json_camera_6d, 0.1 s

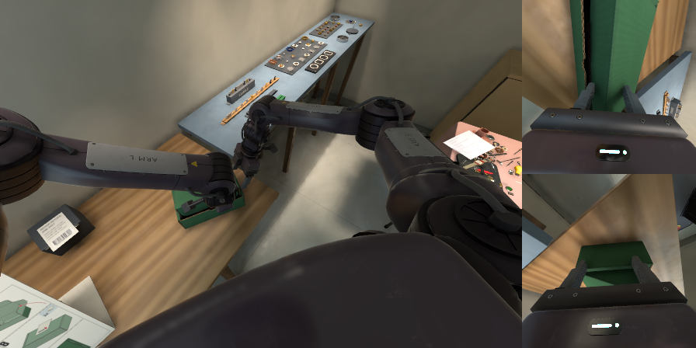R -81 8 739, -33 65 68, 41 75 -52, 84. L -143 62 668, -21 9 97, -35 -94 2, 53. Base. Camera 696, 0 -57 -82
{"right": {"position": [-0.081, 0.008, 0.739], "rotation": [0.849, -0.108, 0.517, 0.410, 0.752, -0.517], "gripper": 0.084}, "left": {"position": [-0.143, 0.062, 0.668], "rotation": [-0.915, 0.333, -0.229, -0.345, -0.938, 0.016], "gripper": 0.053}, "base": [0.000, 0.000, 0.000]}

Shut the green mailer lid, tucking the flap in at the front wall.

{"right": {"position": [-0.080, 0.011, 0.743], "rotation": [0.852, -0.115, 0.511, 0.413, 0.748, -0.519], "gripper": 0.084}, "left": {"position": [-0.138, 0.071, 0.656], "rotation": [-0.914, 0.333, -0.230, -0.368, -0.921, 0.129], "gripper": 0.056}, "base": [0.000, 0.000, 0.000]}
